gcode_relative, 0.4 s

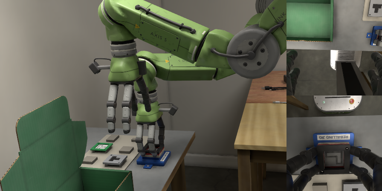R 385 -39 42, 0 0 -100, 0 100 0, 52, tips 18 -35 146, 18 34 146, -18 34 146, -18 -35 146. L 352 175 217, 0 0 -100, 0 -100 0, 126, tips 18 74 147, 18 -74 147, -18 -74 147, -18 74 147. Base. Camera 18 953 495, 35 -90 -26, -94 -33 -9

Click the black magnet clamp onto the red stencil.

T1 G91 G1 X-0.4 Y0.4 Z-5.0 A0.0 B0.0 C0.0 S37.5
T2 G91 G1 X-0.7 Y-0.2 Z0.3
